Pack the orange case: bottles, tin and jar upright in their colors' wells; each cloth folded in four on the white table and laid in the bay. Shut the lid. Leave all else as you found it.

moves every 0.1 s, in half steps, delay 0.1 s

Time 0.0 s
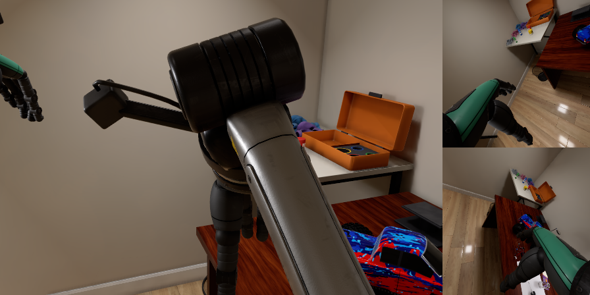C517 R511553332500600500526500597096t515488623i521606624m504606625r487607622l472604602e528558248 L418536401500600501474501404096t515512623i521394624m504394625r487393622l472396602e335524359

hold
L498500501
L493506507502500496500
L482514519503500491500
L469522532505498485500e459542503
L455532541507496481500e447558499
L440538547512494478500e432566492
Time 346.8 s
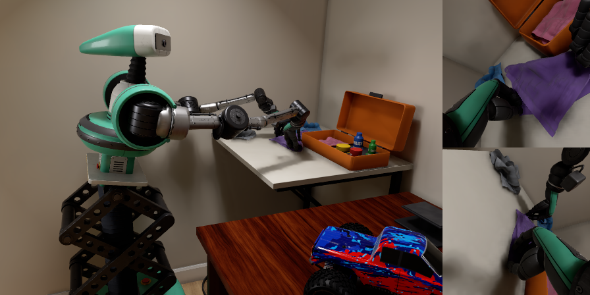C517 R579617634527596513472495596027t515526624i521568625m504568625r487569621l472571609e512572554 L572617679499599515406504466000t515458626i521443626m503446628r487453621l472451609e466585661

Ri500502501
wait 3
Rt500505500i500495500m500496500r500495500l500495500
Rt500506500i500494500
Ri500494500m500496501l500495500
Rt500505499i500493499m500496500r500495500l500495500
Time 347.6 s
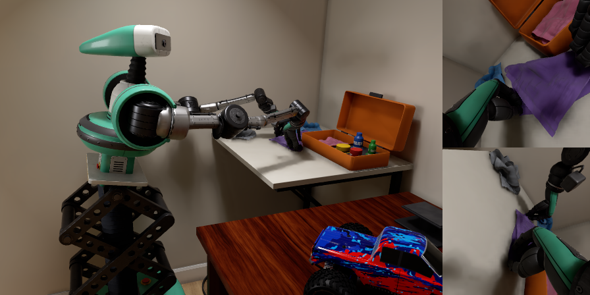C517 R579617634527595513472494596020t515530625i521566626m504565625r487565621l472567609e512572554 L572617679499599515406504466000t515458626i521443626m503446628r487453621l472451609e466585661

Rt500505500i500492499m500495500l500495500
Ri500492499m500495500r500495500l500495500
Rt500504500m500495500r500495500l500495500
R504514495t500505500i500493500m500495500r500495500l500495500
Rt500505500i500493500m500495500r500495500l500494500
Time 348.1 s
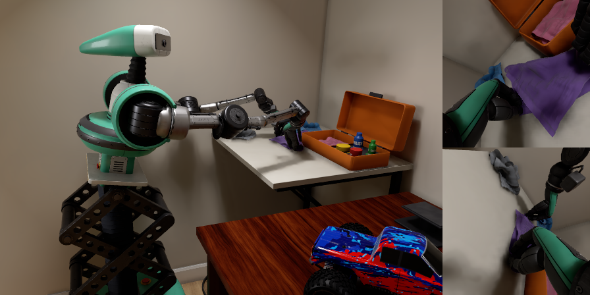C517 R579617635527595514472494596007t515536625i521560626m504557625r487557622l472559609e512572554 L571617679499599514406504466000t515458626i521443626m503446628r487453621l472451609e466585661

R504514495t500505500i500492499m500495500r500495500l500494500
Rt500505500i500490498m500495500r500495500l501494500
R504514495t500506500i500489498m500494500r500495500l501494500
Rt500507499m500494499r500495500
Ri500493498m500496499r500496500
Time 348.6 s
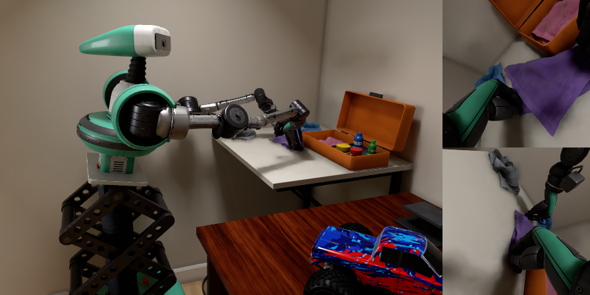C517 R579617635527595514472494596000t515539626i521555627m504552627r487550622l472550610e512572554 L571617679499599514406504466000t516458626i521443626m503446627r487453621l472451609e466585661

Rt500509497i500491497
Rt501514496i499489497m501496498
hold
R504514495
hold
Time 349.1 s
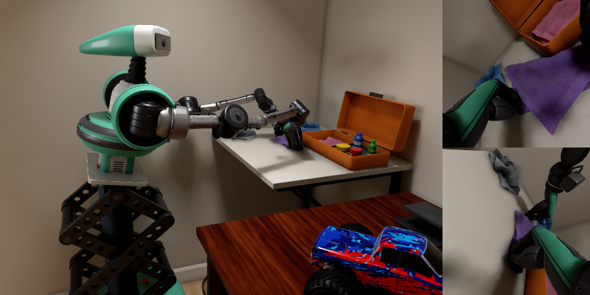C517 R579617634527595514472494596000t515540626i521555627m504550626r487547622l473549609e512572554 L571617679499599515406504466000t516458626i521443626m503446627r487453621l472451609e466585661

hold
R502514496
hold
L501510502
hold
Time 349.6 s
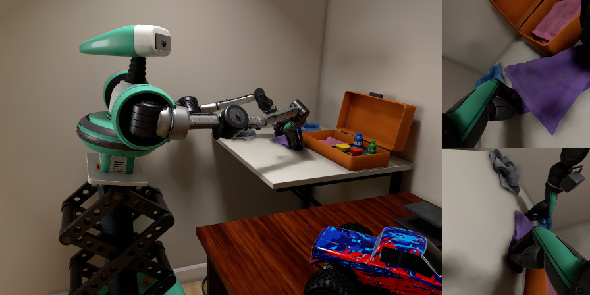C517 R579617634527595514472494596000t515541626i521555627m504550626r487547622l473549609e512572554 L571617679499599515406504466000t516458626i521443626m503446627r487453621l472451609e466585661

R503512498
hold
R503514498
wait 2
R502512496
hold
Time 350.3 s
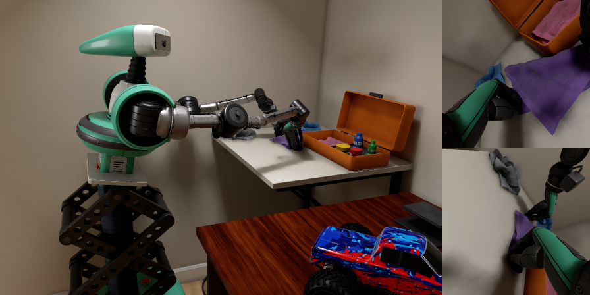C517 R579617634527595514472494596000t515541626i521555627m504550626r487547622l473549609e512572554 L571617679499599515406504466000t516458626i521443626m503446627r487453621l472451609e466585661

hold
hold
hold
Le503516483
Le506524472
L502512499e507524471
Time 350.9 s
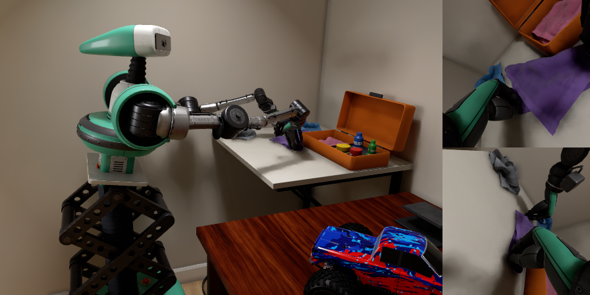C517 R579617634527595513472494596000t515541626i521555627m504550626r487547622l473549609e512572554 L572617680499599514406504466000t516458626i521443626m503446627r487453621l472451609e466586660

Le507522471
Le508520468
L500514500
hold
L500514500499502503500
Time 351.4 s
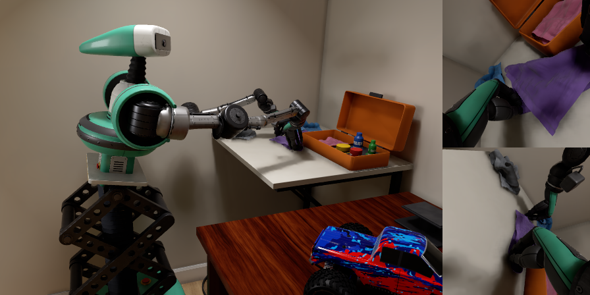C517 R579617634527595514472494596000t515541626i521555627m504550626r487547622l473549609e512572554 L572617680500599515406505465000t516458626i521443626m503446627r487453621l472451609e468591653

hold
hold
R503502498498502501500 L498504497499500498500
R502494496500506500500 L495494496499502496500
R499478496502510499500e516530459 L492480495500504493500m501508497
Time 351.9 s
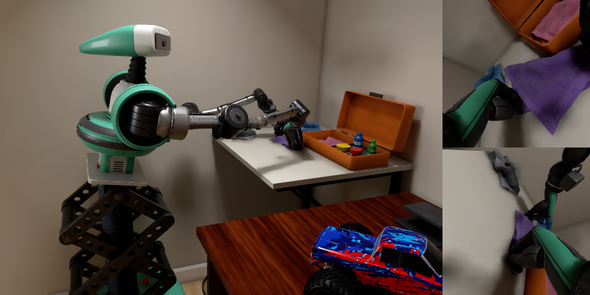C517 R579617634527596513473494596000t515541626i521555627m504550626r487547622l473549609e512572554 L571617679500599514406505466000t516458626i521443626m503447627r487453621l472451609e468591653

R493464493503514498500t500511496e517526453 L489464490501504490500e479514519
R488450489505516497500t500508497i499490497m500500499 L484450482500506486500e475516521
R486442485508518495500t500507497 L482444476499510484500e476518518
R488442474509518492500 L479448468496510486500
R490444466511518491500 L480450463495510489500
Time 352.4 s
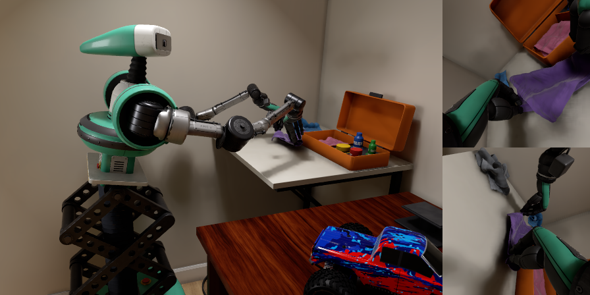C517 R578606632531594513485491598000t515540626i521554627m504548624r487547622l473549609e516580541 L569607675512598514405515472000t516458626i521443626m504448627r487453621l472451609e462596658

R489446462512518490500t501510497e503530443 L480452455495510489500
R489446457512518490500t501511497m500500501 L479452454495510489500
R487446458512516492500t501512496i499491497 L479452454498510489500
R485448459510514493500t501513496m500499500 L479454457502508489500
R484450458508512495500t501514496i499490497 L479456454505508490500
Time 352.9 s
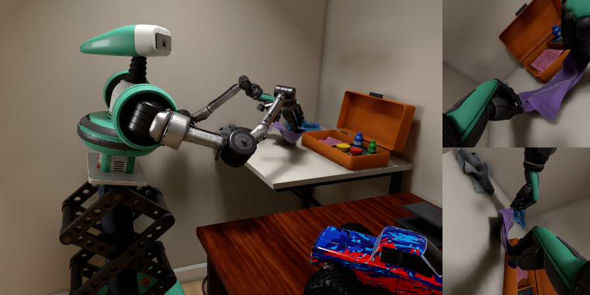C517 R575590620542589518501480598000t515539625i521553627m504548625r487547622l473549609e517587522 L563593663525596509405526480000t516458626i521443626m504448627r487453621l472451609e458601658

R483452456508510495500 L479456454506506491500
R482450454508510495500 L478456452506506491500
R480452455508510495500 L477458453506506491500
R475450459508510495500 L476458456506508491500
R473450463508512495500 L474456460505508490500
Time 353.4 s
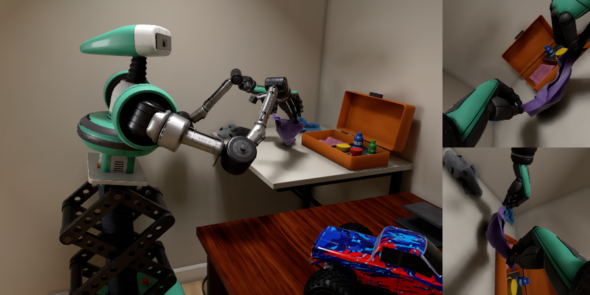C517 R571578609548585520509472596000t515540626i521554627m504547625r487547622l473549609e517588513 L558582651533593513407535487000t516458626i521443626m504448627r487453621l472451609e458602657

R473450465510512493500 L470452465505506490500
R470450469510510493500 L468452469508506490500
R469448470509510492500 L469452470510506489500
R468450473509510492500t501511497i499490497 L467454471507506488500
R470456479508508495500t501509497i499491497m500501500 L469460478505506490500
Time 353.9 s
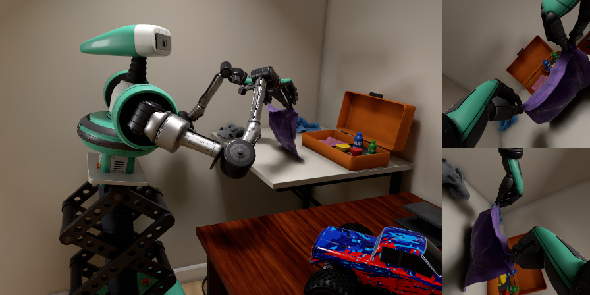C517 R563564600556580522517463591000t515540626i521554627m504547625r487547622l473549609e516588505 L550569642544588516411545495000t517458626i521442626m504448627r487453621l472451609e458602658

R476466485505506497500t501508497i499492497 L475468483505504492500
R483476489503504498500 L483478489504502495500
R490486495503502498500 L490486495
R496492498 L494492499500502500500
hold
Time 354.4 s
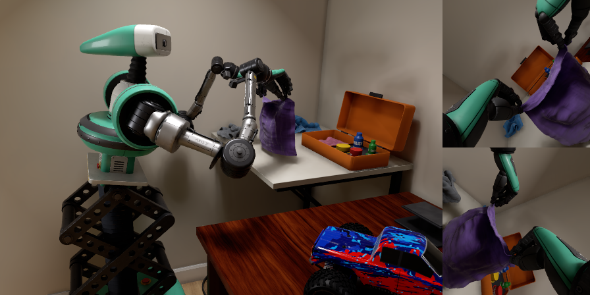C517 R558556596560576524520457588000t515538626i521552626m504548624r487547622l473549609e516587503 L544561638550585518414551500000t517458626i521442626m504448627r487453621l472451609e458601658

hold
L500500500
hold
hold
hold
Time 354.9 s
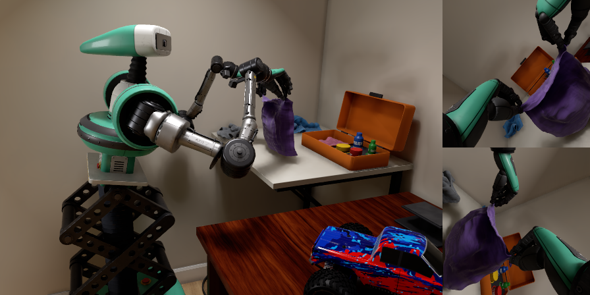C517 R558555596560576524520457588000t514538626i521552626m504548624r487547622l473549609e516587503 L544561638550585518414551501000t517458626i521442626m504449627r487453621l472451609e458601658

R495500496 L498500497503502501500
R490500492 L496500493506506501500t499485496
R487500487 L491498489506510501500
R483500485 L486498485507514503500i499509497
R478500481 L479500483510518505500
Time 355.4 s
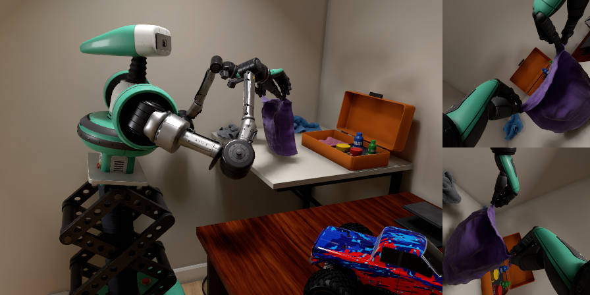C517 R556556594560576524520457588000t515538626i521552626m504548624r487547622l473549609e516587502 L543561637550585518414550505000t517457626i522442626m504448627r487453621l472451609e458600659

R471502478 L472500480512520504500t499486495
R467504479 L465502480510520505500
R465506483499500503500 L459506481509516506500
R467512486499500506500 L461514485503510505500m500503498
R470518486497500507500 L468520488
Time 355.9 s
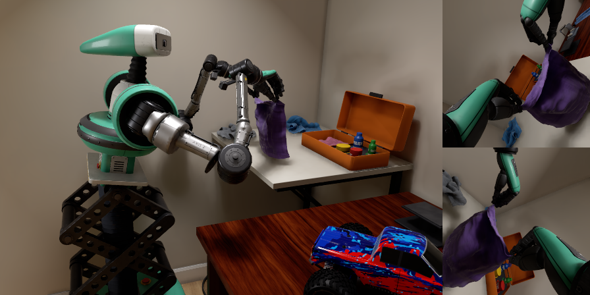C517 R548557589560577524520457588000t514538626i521552626m504548624r487547622l473549609e513588496 L535562632549585518414545524000t516455625i521441626m504452625r487453621l472451609e456601661

R477518491497500507500 L476520492499500503500
R485512495 L484514494
R493506497
R497502499
hold
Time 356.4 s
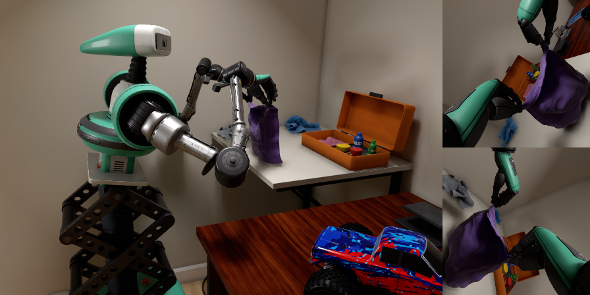C517 R543560587557579523522459589000t514538626i521552626m504548624r487547622l473549609e512590494 L530566629548586518414543526000t516455625i521441626m504453625r487453621l472451609e453604661

hold
R500500500
L497500499
hold
R500500500 L501500502
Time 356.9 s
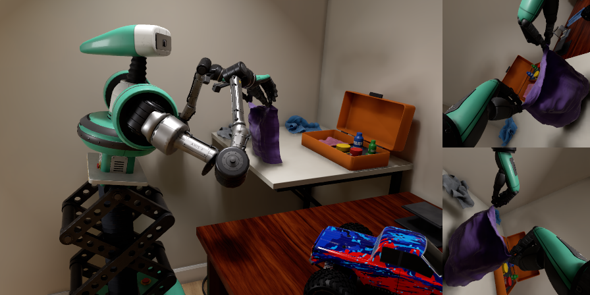C517 R543561587556579523522459589000t514538626i521552626m504548624r487547622l473549609e512590494 L530566629548586518413543526000t516455625i521441626m504453625r487453621l472451609e453604661

R506502501 L507502503
R513506506499500503500 L512504504498498501500
R520510508 L519508507497498502500
R528510510499500503500 L527510511497496502500
R537512512499500503500 L533512514497496502500
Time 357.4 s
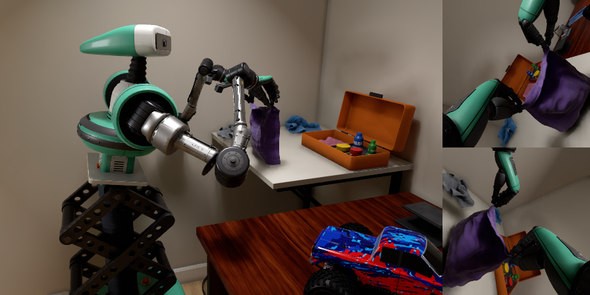C517 R546562588555580523522460589000t514538626i521552626m504548624r487547622l473549609e512590495 L532567630547587517413543524000t516455625i521441626m504453625r487453621l472451609e453604661

R543512515499500503500 L541512516495496503500
R545512518498500504500 L545512518496496505500
R544508516498500504500 L544508516498498504500
R538504514499500503500 L538506514
R528504510499500503500 L528504510498500501500
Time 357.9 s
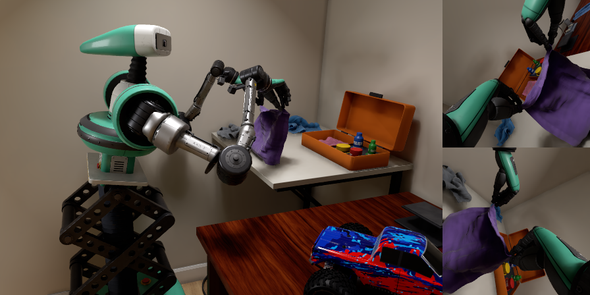C517 R557565592552582521523462590000t514538626i521552626m504548624r487547622l473549609e514590499 L543570634543589516410540520000t516455625i521441626m504453625r487453621l472451609e456602660

R517500508 L519500507
R510498505 L509500503500500500500
L503500501
hold
R499500498
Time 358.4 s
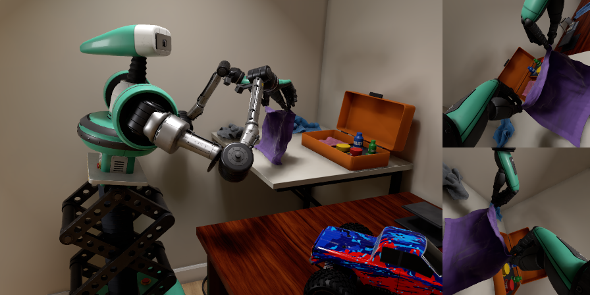C517 R562565594551583521524463590000t514538626i521552626m504548624r487547622l473549609e515589502 L548571636542589515410539520000t516455625i521441626m504453625r487453621l472451609e457601659

hold
hold
hold
R497498499
hold
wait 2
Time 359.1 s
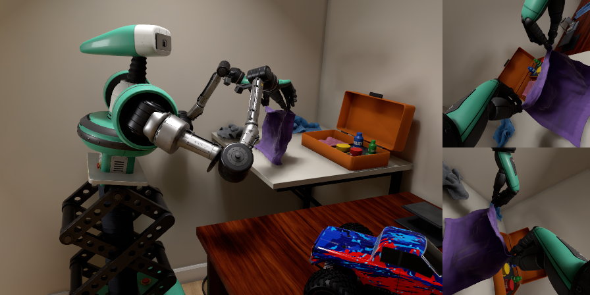C517 R561565594551583521524463590000t514538626i521552626m504548624r487547622l473549609e515589501 L548571636542589515410539520000t516455625i521441626m504453625r487453621l472451609e457601659

R506498501 L504500502
R511498502501500502500 L510500505
R519500507499500503500 L519500507499500503500
R527500511 L525502510
R530498514 L528502510
R529498512 L528502510498500501500
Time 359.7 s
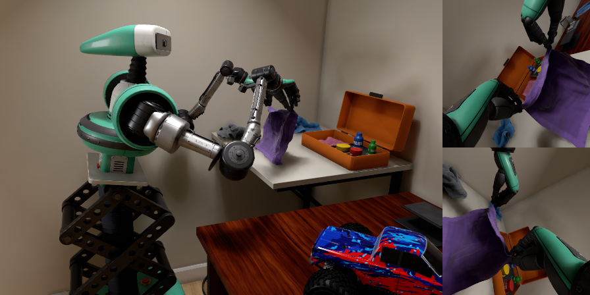C517 R565565595550584521524463590000t514538626i521552626m504548624r487547622l473549609e516588504 L551571638541590515410538520000t516455625i521441626m504453625r487453621l472451609e459600659

R522498507500500500500 L522502507
R512498504 L512500504
R506498501 L504500502
R500498500500500500500
R500500500
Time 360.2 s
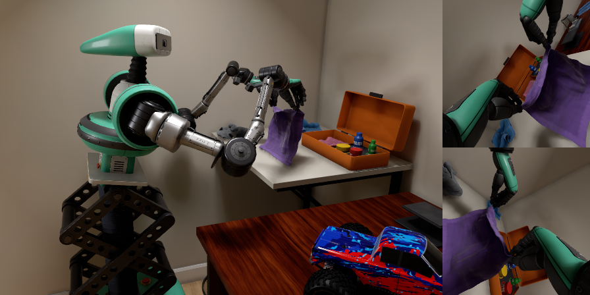C517 R571565597550584521525463590000t514538626i521552626m504548624r487547622l473549609e517587507 L556572639541590514409538520000t516455625i521441626m504453625r487453621l472451609e460598658

R500500500
hold
hold
hold
R506504501 L506504501
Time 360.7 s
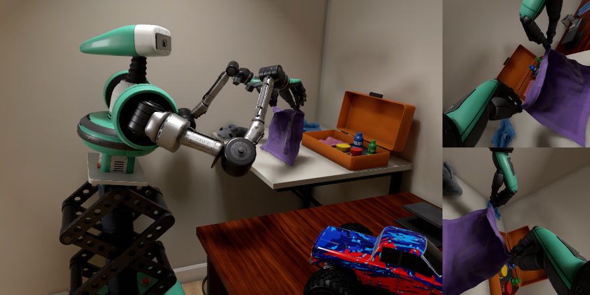C517 R571565598550584521525463590000t514538626i521552626m504548624r487547622l473549609e517587507 L556572639541590514409538520000t516455625i521441626m504453625r487453621l472451609e460598658

R512510504499500503500 L512508504499498503500
R519518507 L520516506499496503500
R525522510 L527522509498494501500
R534532511498500501500 L534530511497494502500
R539538513499500503500 L538538514495494503500
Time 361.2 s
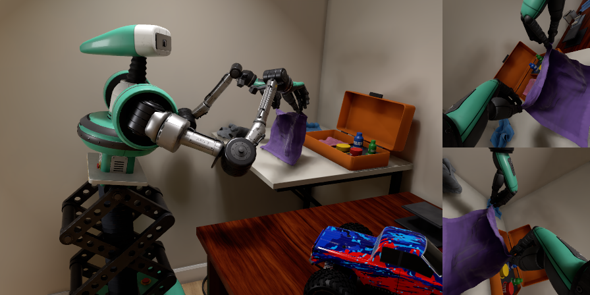C517 R575569599549585520525464590000t514538626i521552626m504548624r487547622l473549609e517587508 L560575641539591515408537517000t516455625i521441626m504453625r487453621l472451609e461598657

R540542514499500503500 L539542513495492503500
R539546513499500503500 L538544511497492502500e503498498
R537546512499500503500 L535544510497492502500e500492507
R535548510498502504500 L532544512495492503500e502494503
R534548511 L529546512495492503500e506498494
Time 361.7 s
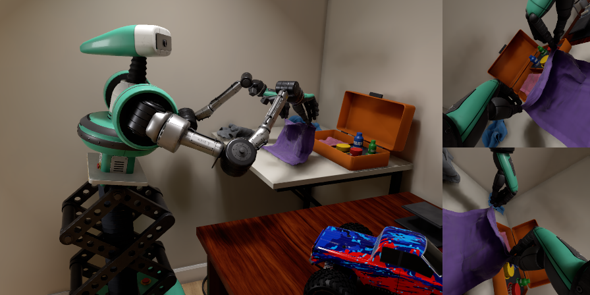C517 R586582603546587519526466590000t514538626i521552626m504548624r487547622l473549609e516589513 L571588644534593513406534508000t516455625i521441626m504453625r487453621l472451609e463596656

R534548511499500503500 L527548509495492503500e505496497
R527542509499500503500 L523540506495494503500e503490505
R519534507499500503500 L516532506497496502500e502492503
R511524502 L510522505498496501500e502498499
R507512500 L506512501
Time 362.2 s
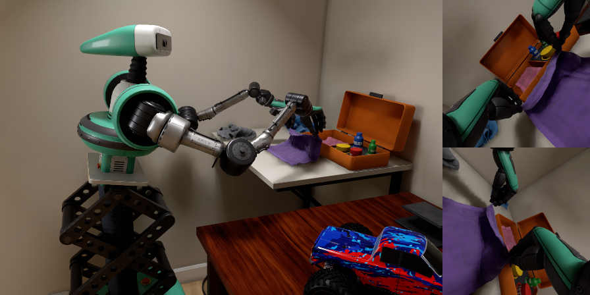C517 R593593605543588518528468591000t514538626i521552626m504548624r487547622l473549609e516590517 L577599646531595511405531502000t516455625i521441626m504453625r487453621l472451609e464595656

R503506501 L502506499
hold
hold
hold
R494496499498500501500 L494494499498498501500
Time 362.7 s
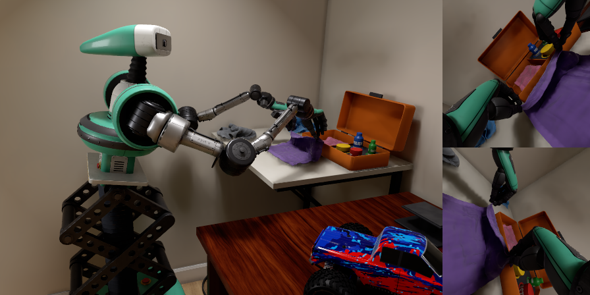C517 R594595606543588518528468591000t514538626i521552626m504548624r487547622l473549609e516591517 L578601647530595511405531501000t516455625i521441626m504453625r487453621l472451609e464595655

R488492496 L488492496
R482490495499500503500 L481492493498498504500
R477492491498498504500 L476494492498498504500
R471500488497496502500 L472498490498496504500
R462510486496494501500 L471506488498496504500
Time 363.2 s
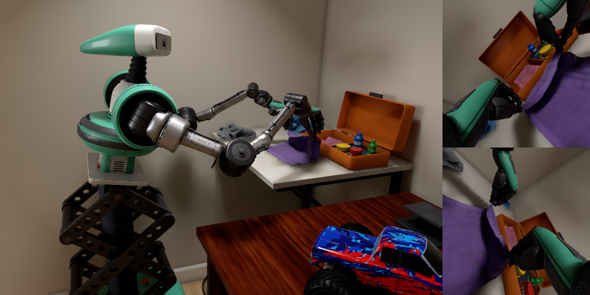C517 R589593604541590517527470592000t515538626i521552626m504548624r487547622l473549609e516591514 L573599645528596510404528498000t515455625i521441626m504453625r487453621l472451609e462597656

R460518486496492501500 L470514486498496504500
R461522485497492502500 L470516486498496504500
R462526486497492502500 L471520488498496504500
R465526487495492503500 L472520490497496502500
R468528488495494503500 L475520490
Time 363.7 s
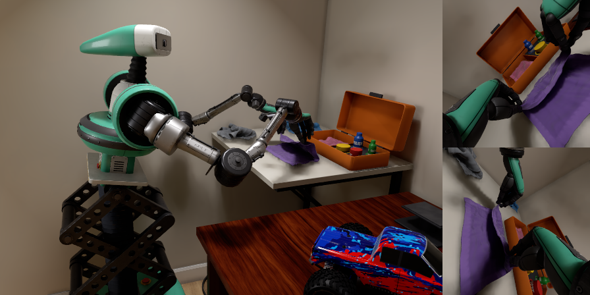C517 R579600600539591516521474594000t515538626i521552626m504548624r487547622l473549609e512596507 L565604641525596509403525494000t515455625i521441626m504453625r487453621l472451609e457603657

R468530488497494502500 L475520490499498503500
R473528489497494502500 L479520490499498503500
R480522492 L484516494498498501500
R488516496498498501500 L491512497
R492510498498498501500 L493506497
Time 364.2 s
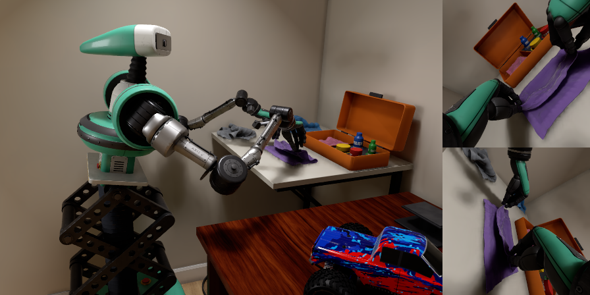C517 R572606597537591516518477596000t515538626i521552626m504548624r487547622l473549609e509600502 L560609639524597508403524492000t515455625i521441626m504453625r487453621l472451609e453607658

R497504499
hold
hold
hold
R496500498498498501500 L497502499500498500500
R493504497 L493504497499496503500
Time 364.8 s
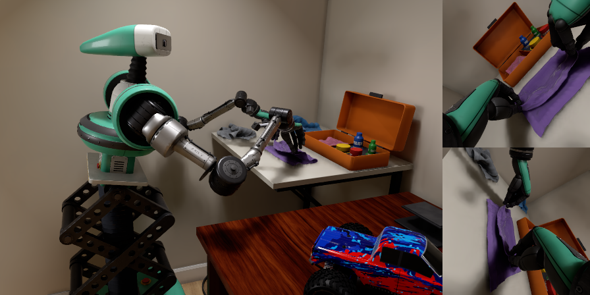C517 R572607597537592515517477596000t515538626i521552626m504548624r487547622l473549609e509600502 L560609639524597508403524492000t515455625i521441626m504453625r487453621l472451609e453607658

R492508495498496501500 L490506495499496503500
R491512494497494502500 L487506494498496501500
R488514493495492503500 L484512494497494502500
R486518493496492505500 L483514492498492504500
R487520492496490505500 L482514490498494504500
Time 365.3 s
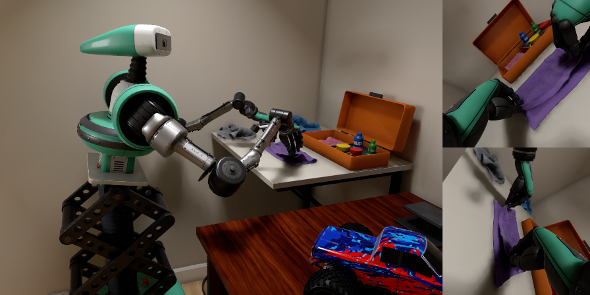C517 R569611596534593514512481597000t515538626i521552626m504548624r487547622l473549609e508600500 L556612637521598507403522486000t515455625i521441626m504453625r487453621l472451609e451609657

R488520493496490505500 L483514492498496504500
R491516494496492505500 L487512494498496504500
R493512497495494503500 L490510495498496504500
R496506498 L493506497
R497504499498498501500 L496504498
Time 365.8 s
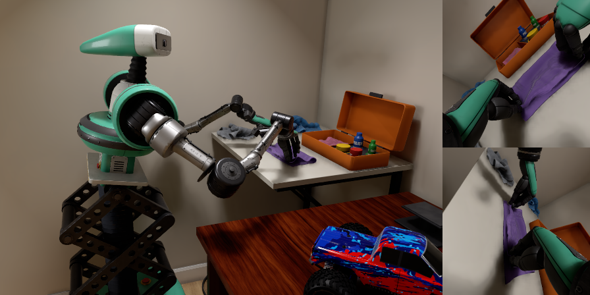C517 R567615594530595513506485599000t515538626i521552626m504548624r487547622l473549609e508600500 L552615636518598506403519482000t515455625i521441626m504453625r487453621l472451609e450611656

hold
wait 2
R499498498t501509498i500495499m500502501r500501500l499502500 Lt500490496i499508497m500500499r500498500l500499500
Rt500501499i500502500m500508501r500508501l498508501 Lt500501499i500502498m500492500r500492501l499495500
Rt500492499i500511500m500515501r499515501l498515501 Lt500513500i500495499m500487501r499484501l499485500
Rt500488499i499513500m500515500r500517500l500518500 L498498501t500515500i500493500m500484501r500481501l500483500
